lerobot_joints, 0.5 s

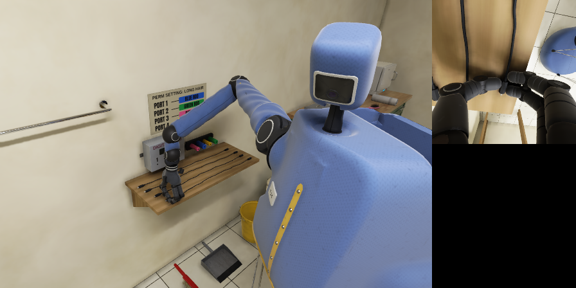R joints 29 95 -55 121 -60 -8 -16, 455 -609 882, 8 6 -100, -65 76 0, 8, tips 0 -16 158, 15 15 158, -15 14 160. Torso joints 791. Base. Camera 418 520 1778, -15 -88 -45, -99 15 3
{"j1.pos": 28.5, "j2.pos": 95.0, "j3.pos": -54.5, "j4.pos": 121.0, "j5.pos": -59.8, "j6.pos": -8.1, "j7.pos": -15.7, "grip.pos": 5, "thumb_x.pos": 0.0, "thumb_y.pos": -16.2, "thumb_z.pos": 158.2, "index_x.pos": 15.2, "index_y.pos": 15.3, "index_z.pos": 158.3, "middle_x.pos": -15.2, "middle_y.pos": 13.8, "middle_z.pos": 160.2, "t1.pos": 791.0, "forward.pos": 0.0, "left.pos": 0.0, "turn_left.pos": 0.0}

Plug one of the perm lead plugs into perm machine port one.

{"j1.pos": 28.4, "j2.pos": 95.0, "j3.pos": -54.8, "j4.pos": 121.0, "j5.pos": -59.2, "j6.pos": -8.2, "j7.pos": -16.0, "grip.pos": 0, "thumb_x.pos": 0.0, "thumb_y.pos": -3.0, "thumb_z.pos": 150.6, "index_x.pos": 15.2, "index_y.pos": 5.3, "index_z.pos": 154.5, "middle_x.pos": -15.2, "middle_y.pos": 1.7, "middle_z.pos": 154.0, "t1.pos": 790.7, "forward.pos": 0.0, "left.pos": 0.0, "turn_left.pos": 0.0}
